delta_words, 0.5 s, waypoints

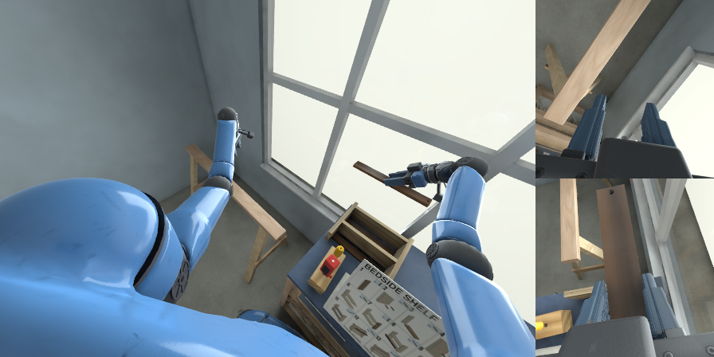R 503 537 493, -45 74 49, 74 0 67, 39. L -163 577 735, -1 96 27, 34 -25 91, 42. Base. Head 28 47. Camera 1761, 0 73 68, 100 0 0

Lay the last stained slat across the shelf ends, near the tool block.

R left 1 down 3 near 2 tipnear 5 cw 7 tipleft 1 close 10 L right 2 up 3 near 4 tipaway 0 B500501500 E500500
